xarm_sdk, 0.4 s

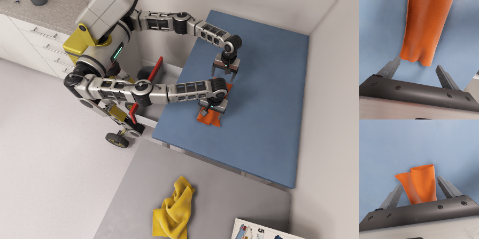R 610 -83 917, 0 0 -100, -100 2 0, 91. L 612 143 931, 3 -1 -100, -100 2 -3, 92. Base. Camera 597 -541 1719, -12 42 -90, 94 34 3
right.set_servo_cartesian([609.7, -83.1, 916.6, -179.9, 0.0, -91.4])
right.set_gripper_position(707)
left.set_servo_cartesian([612.3, 143.4, 930.7, -178.3, -0.4, -91.4])
left.set_gripper_position(713)
base.move(0.0, 0.0, 0.0)

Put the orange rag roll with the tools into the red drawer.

right.set_servo_cartesian([609.9, -83.1, 916.8, -179.9, 0.0, -91.4])
left.set_servo_cartesian([615.6, 142.3, 916.4, -179.8, -0.2, -91.4])
base.move(0.1, 0.1, 0.0)
